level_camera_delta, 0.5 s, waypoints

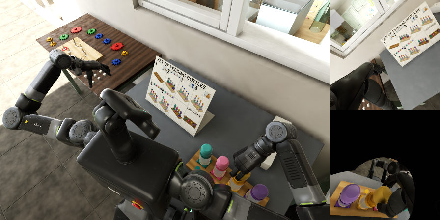R 227 756 233, 0 100 1, -89 0 -46, 42, tips 15 18 124, 24 75 125, 5 74 125, -10 42 56, -22 42 51. L -409 679 712, 1 100 0, -73 1 -69, 96, tips 15 12 123, 21 -106 124, 4 -106 125, -13 -107 122, -28 -104 102. Base. Camera 974, -8 81 58, 100 10 0

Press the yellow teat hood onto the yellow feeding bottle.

R501535499499500500485t503534490i498483496m500483494r500500500l500500500 L500501501500500500500 B500500500
